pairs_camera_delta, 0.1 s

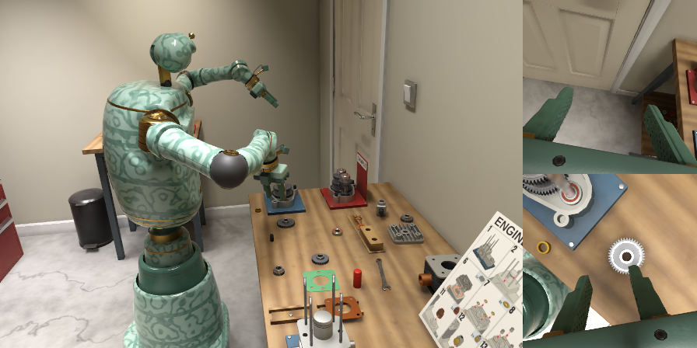R 49 71 1382, 20 80 57, 86 13 -49, 42. L 60 -322 1844, 74 62 27, 3 37 -93, 79. Base. Camera 691, -6 -93 -37

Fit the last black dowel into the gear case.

R: position x=-7 y=+39 z=-39 rotation rx=+0.0 ry=+0.9 rz=+0.9 | L: position x=+0 y=+0 z=+0 rotation rx=+0.0 ry=-0.1 rz=+0.0 | base forward=+0 left=+0 turn_left=+0.0
